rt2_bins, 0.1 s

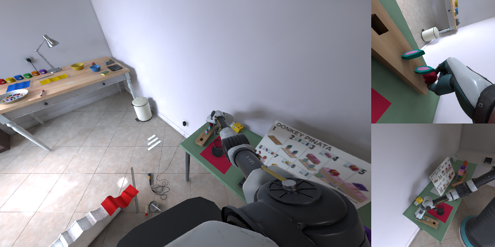R 596 -521 53, 25 -43 -87, 86 51 0, 6, tips 15 34 125, 15 67 125, 6 44 74, -10 40 66, -22 39 59. Base. Head -25 46. Camera 65 -39 769, 63 -29 -72, -42 -91 0

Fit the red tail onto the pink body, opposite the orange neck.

0 127 128 128 128 128 128 255 128 133 126 128 123 127 128 128 126 128 128 126 128 128 127 128 128 128 128 128
